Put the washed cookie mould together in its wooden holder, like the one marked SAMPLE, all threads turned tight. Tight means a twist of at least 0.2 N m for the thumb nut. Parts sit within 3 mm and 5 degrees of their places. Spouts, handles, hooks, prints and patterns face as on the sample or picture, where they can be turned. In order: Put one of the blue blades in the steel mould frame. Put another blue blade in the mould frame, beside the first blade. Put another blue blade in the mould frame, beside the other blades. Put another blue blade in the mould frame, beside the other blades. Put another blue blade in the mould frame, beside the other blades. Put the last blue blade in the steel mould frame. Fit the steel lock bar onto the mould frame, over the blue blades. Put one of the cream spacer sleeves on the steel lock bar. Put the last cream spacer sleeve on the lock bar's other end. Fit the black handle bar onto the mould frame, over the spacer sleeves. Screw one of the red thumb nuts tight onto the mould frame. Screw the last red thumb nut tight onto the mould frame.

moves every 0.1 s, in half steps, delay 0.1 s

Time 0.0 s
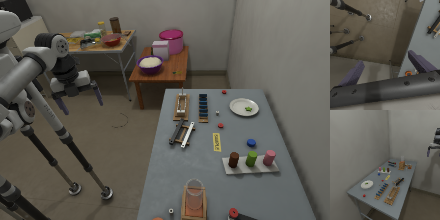C541 R419608383502600504596497529110e384572300

hold
B502502500
B507509500
B513518500
B520527500
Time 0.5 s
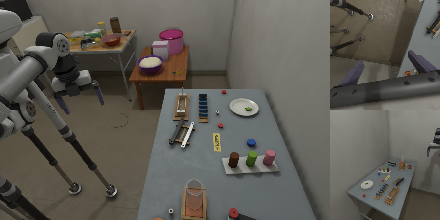C541 R422608385502600504596496529110e387573302

B525533500
B529538500
B530539500
B529539500
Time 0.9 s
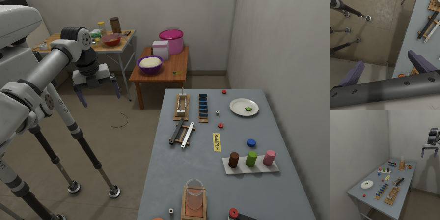C541 R440608396502600504596497529110e402573312

B527536500
B523530500
B517523500
B510514500
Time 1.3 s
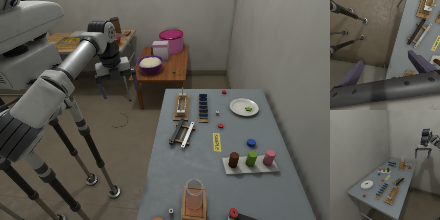C541 R451608404502600504596497529110e416572321

hold
hold
hold
hold
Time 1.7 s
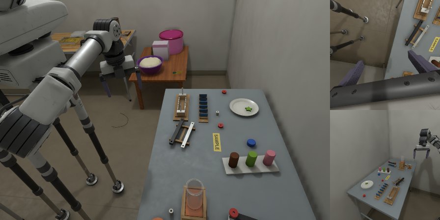C541 R452608404502600504596497529110e417572322

hold
hold
hold
R506502504500504500460
R515506508500508500460
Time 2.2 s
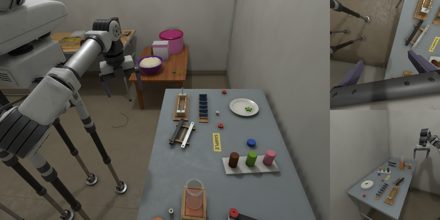C541 R452608405502600504596497528110e417572322

R530510514499514498460
R543514519500522496500
R558520527500530496460e537480524
R570526532502536495460e558498527
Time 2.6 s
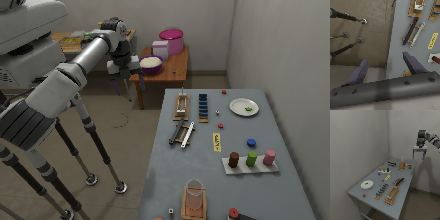C541 R462612409505600503599495511064e422568325

R578528535501538493460e572508531
R579528537501540493460e577518533
R579528537501540493500e568510537
R580528538501540493500e566512538
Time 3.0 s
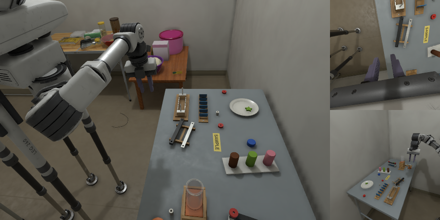C541 R476617416509600502599492487017e436571332

R578528539503540492500e566522538
R576528540503540492500e561516541
R573528544505540493500
R572526545504540491500
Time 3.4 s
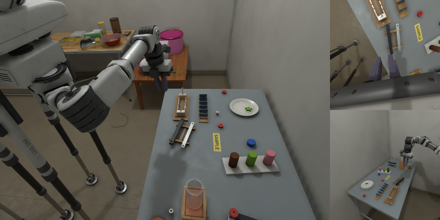C541 R493623425514599501589488457017e448573341

R569528548504540491500e556520548
R568528551504540491500e559530551
R565530554505540493500e556528554
R564528555505540493500
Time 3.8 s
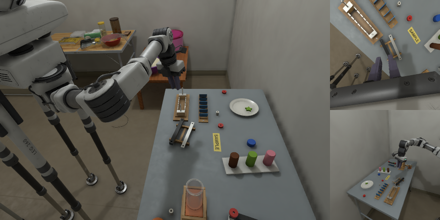C541 R505628434518598499576485436017e459576351

R558528558507540492500
R557528561507540492500
R556528562507538492500
R553528565506538490500
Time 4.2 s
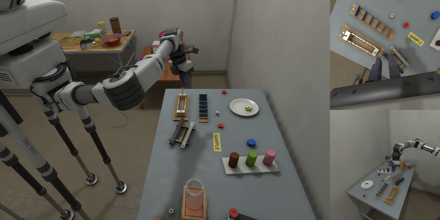C541 R518634448523597498552486416017e468578364

R549528567508538489500
R548526570509540491500
R548526572509540491500
R546528573509538491500
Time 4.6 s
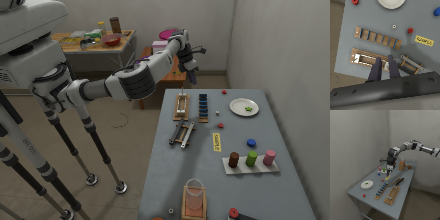C541 R528640462528596496526489404017e474581380

R546530573511538490500
R548528572511538490500
R545526571511536490500
R541528569511534490500
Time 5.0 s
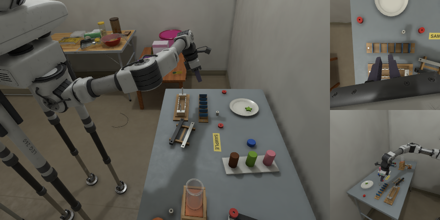C541 R537645476533594496500495400017e478586396

R534536555509528491500
R524544539506522495500
R515538521
R504528509502504499500
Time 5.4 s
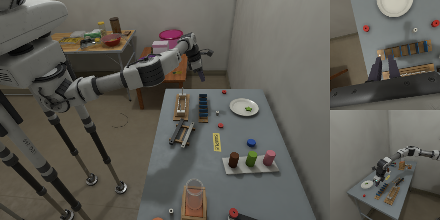C541 R542653484535594495486499401017e479591407

R500514500
hold
hold
hold
R501508502
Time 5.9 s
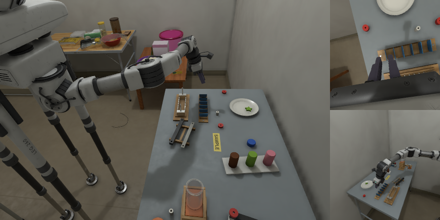C541 R541654484535594495486500401017e479592407

R501520502
R501538502
R501552502
R501562502
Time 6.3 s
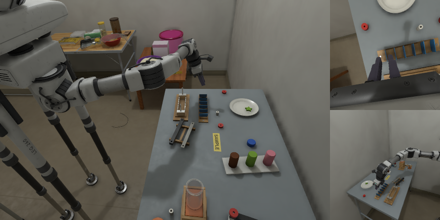C541 R542661484535594495486500401017e479595408

R502560504
R501546502
R500530500502500499500
R500514500
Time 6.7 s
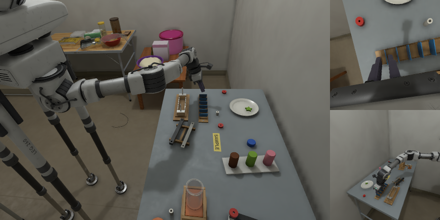C541 R542671484535594495486500401017e480600409

hold
hold
hold
R499506498
R499516498
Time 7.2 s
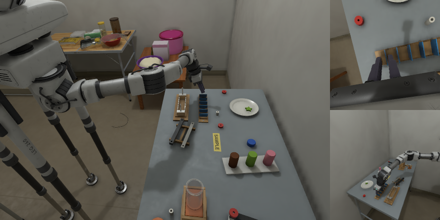C541 R542672484535593495486500401017e480601408

R499528498500498500500
R500534500
R500532500
R500522500
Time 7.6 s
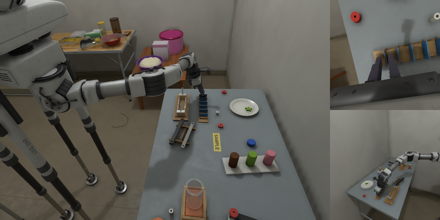C541 R542677484535594496487500401017e480604409

R500512500
hold
hold
R500500500500500500483
hold
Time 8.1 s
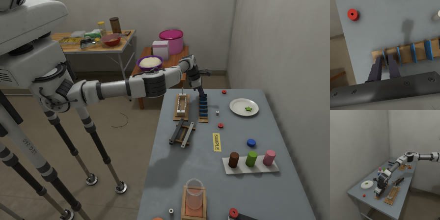C541 R542679484535593496487500401017e480605409

hold
hold
hold
hold
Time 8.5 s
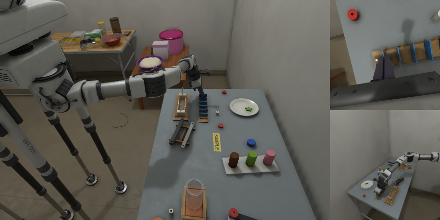C541 R542679484535593496487500401001e480605409

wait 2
R500490500
R500478500
R492460497
R478448496
R445454489
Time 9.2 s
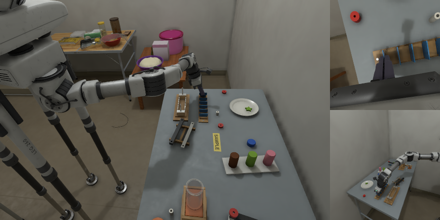C541 R540672484535593496487500401001e480601407

R412472486
R393484482
R393488482
R409500483
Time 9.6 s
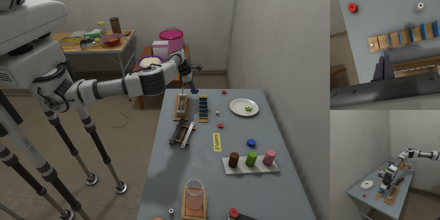C541 R523667481536593496487501401001e479594397

R431514488
R461522493
R483522497
R496514500
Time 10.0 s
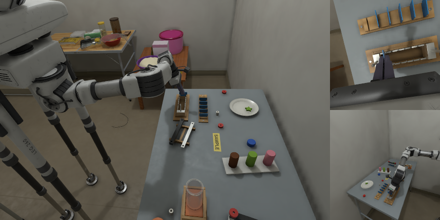C541 R511671479535593496487500401001e479595394

R498506501
hold
hold
R500502500500502500500
R498506501
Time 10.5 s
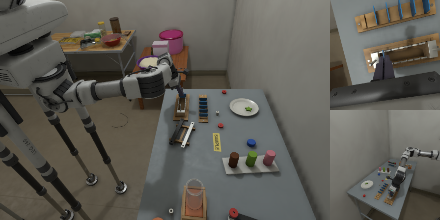C541 R511672479535594495486500401001e479595395

R497510499
R497512499
R500512500
R500512500
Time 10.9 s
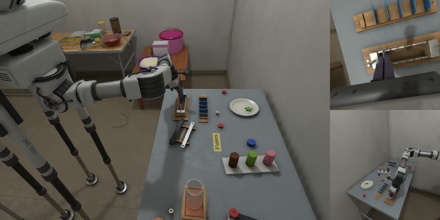C541 R511674479535593495486500401001e479596395

R500512500
R500510500
R500510500
R500510500
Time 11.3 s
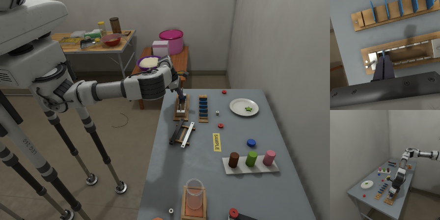C541 R511676479535594495486500401001e480597395

R500512500
R500512500
R500510500
hold
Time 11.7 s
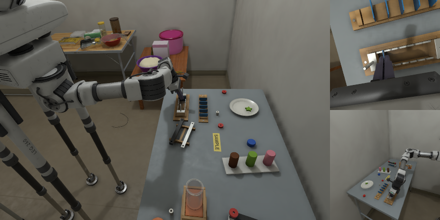C541 R511678479535593495486500401001e480599395

R500502500500500500510
R500502500500500500508
hold
hold
hold
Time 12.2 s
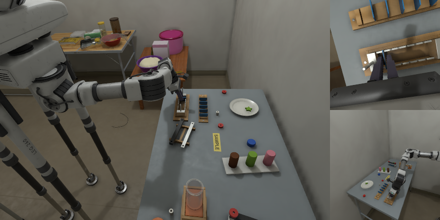C541 R511678479535593495486500401009e480599395

hold
hold
hold
R500492500
